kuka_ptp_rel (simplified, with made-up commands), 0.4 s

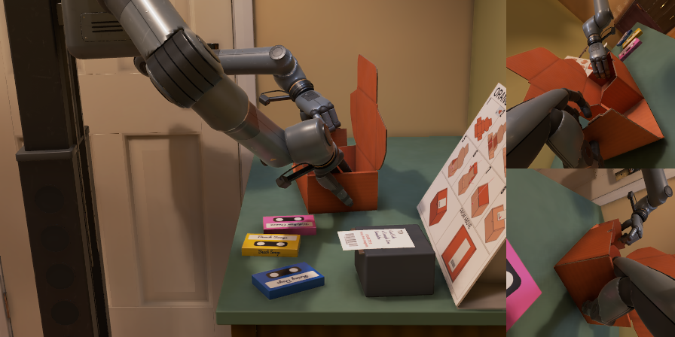R joints 28 59 -77 104 24 -7 -19, 494 -112 31, 55 8 -83, -3 100 7, 4, tips 16 37 123, 24 56 124, 6 57 124, -14 59 120. L joints -4 35 -16 108 75 -51 -70, 496 170 73, 33 -23 -92, -26 91 -32, 23, tips 18 -19 107, 27 -75 109, 6 -43 75, -13 -40 67. Torso joints 770. Base. Camera 243 -1475 544, 4 95 -31, 100 -6 -4

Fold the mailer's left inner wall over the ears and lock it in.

R: GRIP(0.0)
L: PTP_REL {A1 -0.49, A2 0.75, A3 -0.87, A4 1.75, A5 -3.75, A6 0.10, A7 2.85}
L: GRIP(20.8)
L: SET_thumb({thumb_x -1.3, thumb_y 1.0, thumb_z 0.0})
L: SET_index({index_x -0.6, index_y 6.0, index_z 0.0})
